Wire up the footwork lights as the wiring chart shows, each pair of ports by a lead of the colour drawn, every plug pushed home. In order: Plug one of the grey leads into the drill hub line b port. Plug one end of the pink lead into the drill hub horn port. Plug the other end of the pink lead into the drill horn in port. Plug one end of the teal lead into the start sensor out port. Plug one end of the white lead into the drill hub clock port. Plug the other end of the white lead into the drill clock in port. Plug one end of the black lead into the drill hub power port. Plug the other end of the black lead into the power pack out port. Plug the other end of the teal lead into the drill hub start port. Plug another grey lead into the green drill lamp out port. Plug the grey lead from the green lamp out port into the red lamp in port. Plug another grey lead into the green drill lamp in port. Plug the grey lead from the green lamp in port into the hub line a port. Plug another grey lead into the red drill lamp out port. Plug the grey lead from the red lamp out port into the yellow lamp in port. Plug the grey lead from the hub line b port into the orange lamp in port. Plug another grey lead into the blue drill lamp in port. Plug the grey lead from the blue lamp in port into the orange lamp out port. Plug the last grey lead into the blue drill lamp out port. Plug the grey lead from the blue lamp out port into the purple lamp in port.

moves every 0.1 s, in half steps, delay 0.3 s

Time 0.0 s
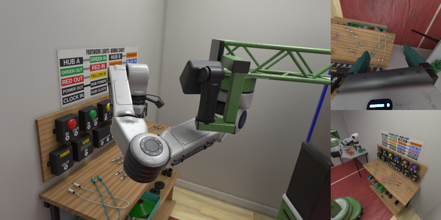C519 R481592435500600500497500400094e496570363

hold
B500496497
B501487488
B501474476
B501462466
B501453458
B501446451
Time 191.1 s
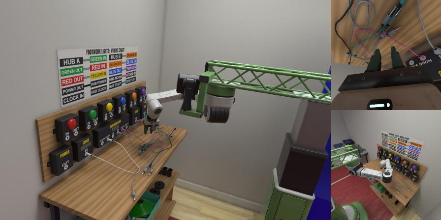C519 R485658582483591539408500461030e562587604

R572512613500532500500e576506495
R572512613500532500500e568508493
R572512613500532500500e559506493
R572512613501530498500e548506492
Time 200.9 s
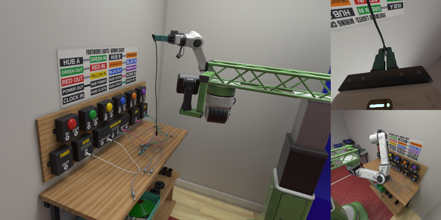C519 R487505557402500481519500402011e581569603

hold
hold
hold
hold
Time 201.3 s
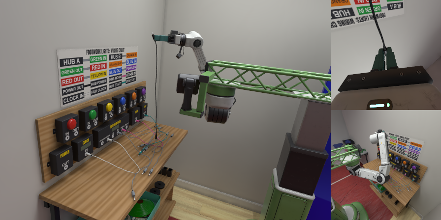C519 R487505557402500481519500402011e581569603

hold
hold
hold
hold
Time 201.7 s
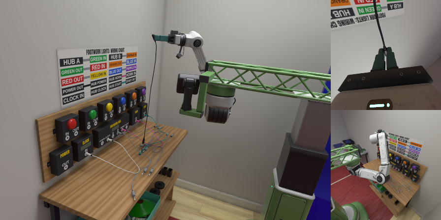C519 R487505557402500481519500402011e581569603

hold
hold
hold
hold
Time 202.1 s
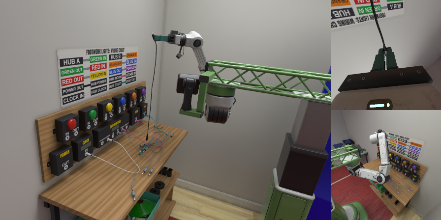C519 R487505557402500481519500402011e581569603

hold
hold
hold
hold
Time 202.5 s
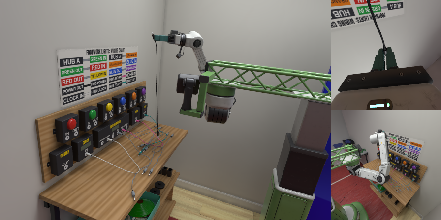C519 R487505557402500481519500402011e581569603

hold
hold
hold
hold
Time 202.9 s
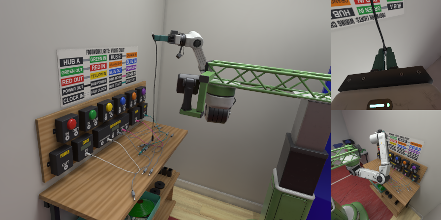C519 R487505557402500481519500402011e581569603

hold
hold
hold
hold
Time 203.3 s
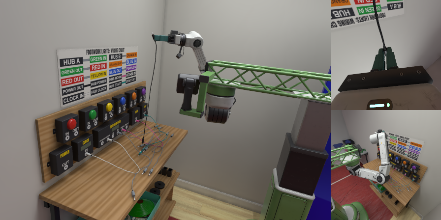C519 R487505557402500481519500402011e581569603

hold
hold
hold
hold
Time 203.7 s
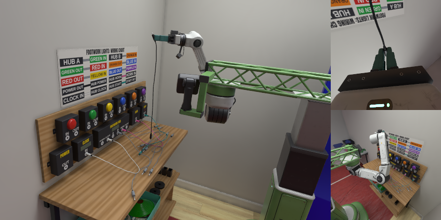C519 R487505557402500481519500402011e581569603

hold
hold
hold
hold
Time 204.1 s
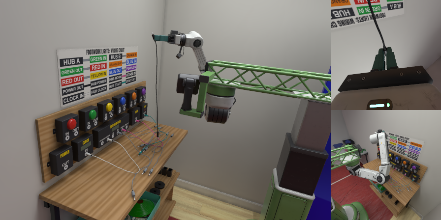C519 R487505557402500481519500402011e581569603

hold
hold
hold
hold
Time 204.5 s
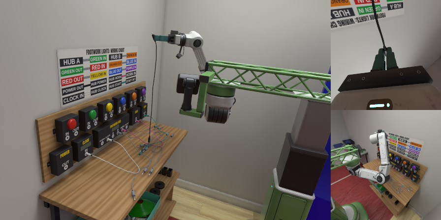C519 R487505557402500481519500402011e581569603

hold
hold
hold
hold
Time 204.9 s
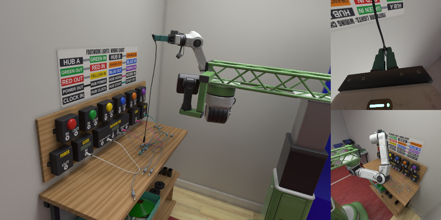C519 R487505557402500481519500402011e581569603

hold
hold
hold
hold
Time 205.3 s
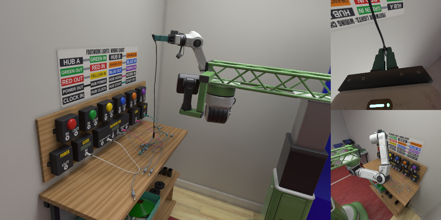C519 R487505557402500481519500402011e581569603

hold
hold
hold
hold
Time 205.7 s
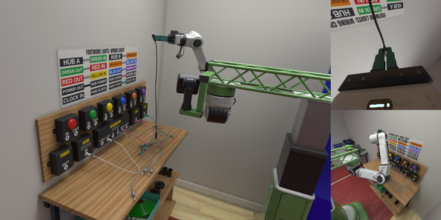C519 R487505557402500481519500402011e581569603

hold
hold
hold
hold
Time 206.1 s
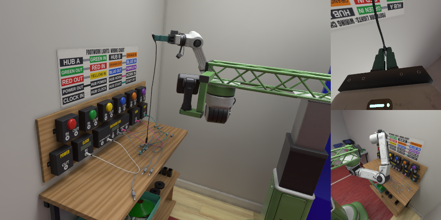C519 R487505557402500481519500402011e581569603

hold
hold
hold
hold
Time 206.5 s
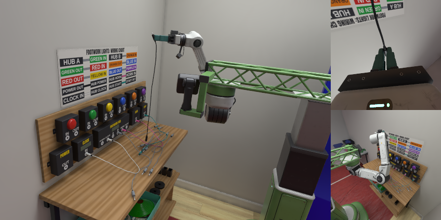C519 R487505557402500481519500402011e581569603

hold
hold
hold
hold
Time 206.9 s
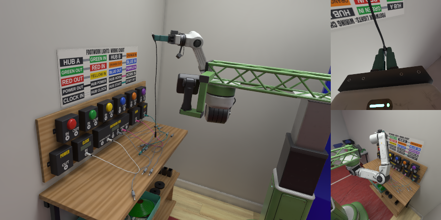C519 R487505557402500481519500402011e581569603

hold
hold
hold
hold
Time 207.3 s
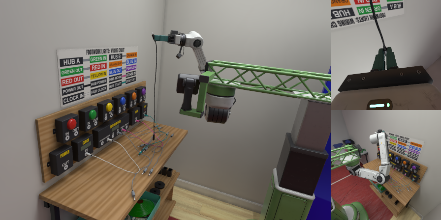C519 R487505557402500481519500402011e581569603

hold
hold
hold
hold
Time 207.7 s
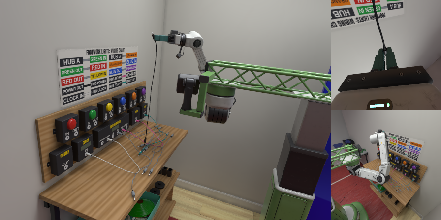C519 R487505557402500481519500402011e581569603

hold
hold
hold
hold
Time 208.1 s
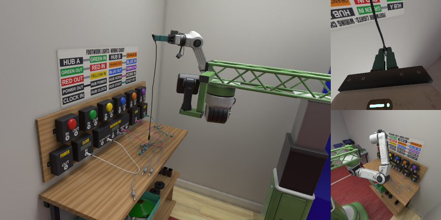C519 R487505557402500481519500402011e581569603

Re479510503
Re448524506
Re430532506
Re423532503
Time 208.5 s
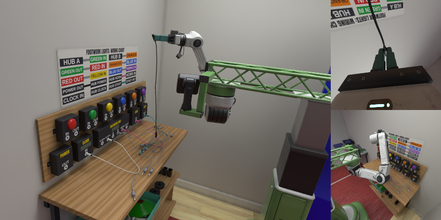C519 R487505557402500481519500402011e581569603

R498498499500500500500e421526497
Re423524494
Re423522489
R500500496e425518486
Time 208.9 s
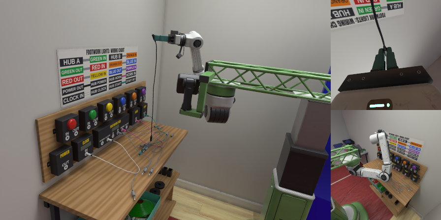C519 R487505557402500481519500402011e569575604

R492502480500504500500e449498486
R481502457500508500500e475482492
R463504420500512500500e479452488
R448506391500516500500e465426476
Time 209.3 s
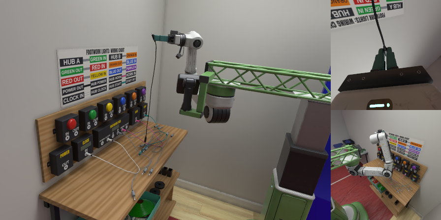C519 R487505557402500480520500402011e552579602

R440508371500518500500e452402461
R438510366500520500500e430394442
R437510363500522500500e419390423
R440510362500520500500e422388404
